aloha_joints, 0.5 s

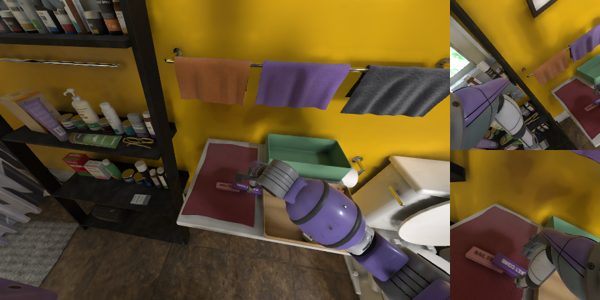R joints 62 28 -56 113 15 -82 67, 496 -29 57, 1 17 -98, 100 -4 0, 44, tips 15 17 125, 23 76 125, 7 77 125, -10 40 66. L joints 34 118 38 105 114 -87 30, 390 322 538, 0 0 -100, -100 0 0, 96, tips 15 12 123, 21 -106 124, 4 -106 125, -13 -107 122. Torso joints 411. Base. Head 9 45. Camera 174 13 534, 70 11 -70, 16 -99 0
[0.589, 2.060, 0.662, 1.831, 1.987, -1.524, 0.532, 1.00, 0.015, 0.012, 0.123, 0.021, -0.106, 0.124, 0.004, -0.106, 0.125, -0.013, -0.107, 0.122, 1.080, 0.483, -0.975, 1.975, 0.268, -1.436, 1.167, 0.46, 0.015, 0.017, 0.125, 0.023, 0.076, 0.125, 0.007, 0.077, 0.125, -0.010, 0.040, 0.066, 0.411, 0.000, 0.000, 0.000, 0.161, 0.779]

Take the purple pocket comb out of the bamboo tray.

[0.589, 2.060, 0.662, 1.831, 1.987, -1.524, 0.532, 1.00, 0.015, 0.012, 0.123, 0.021, -0.106, 0.124, 0.004, -0.106, 0.125, -0.013, -0.107, 0.122, 1.074, 0.479, -0.980, 1.964, 0.258, -1.425, 1.168, 0.46, 0.015, 0.017, 0.125, 0.023, 0.076, 0.125, 0.007, 0.076, 0.125, -0.010, 0.040, 0.066, 0.411, 0.000, 0.000, 0.000, 0.163, 0.779]
